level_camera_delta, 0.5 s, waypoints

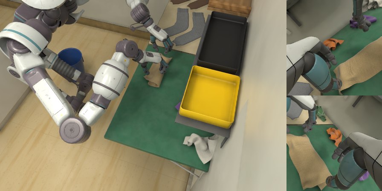R 49 1016 857, 12 99 -1, 98 -12 17, 55, tips 21 21 153, 30 96 155, 6 96 155. L 99 1041 1041, 18 98 -10, -85 20 48, 44, tips 22 -26 153, 30 -90 155, 6 -90 155. Base. Camera 1918, -1 83 56, 100 1 0

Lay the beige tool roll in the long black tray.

R504499500503507504505t501496500i500503500m500504500 L519503496506494513505t500503500i500498500m500498500 B500500500
